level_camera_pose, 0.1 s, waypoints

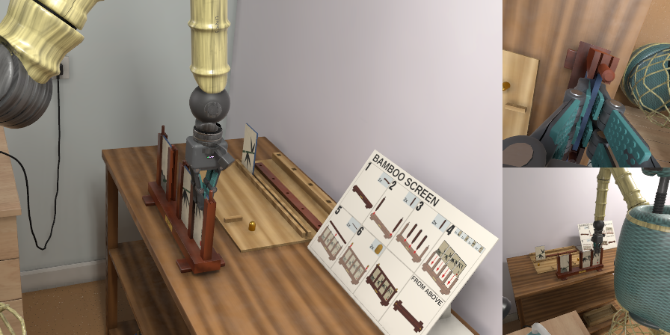R -43 680 1239, 0 100 0, -92 0 -40, 4. Base. Camera 849, 4 43 90, 99 -10 0
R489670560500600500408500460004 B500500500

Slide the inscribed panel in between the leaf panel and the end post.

R489670560500600500408500460017
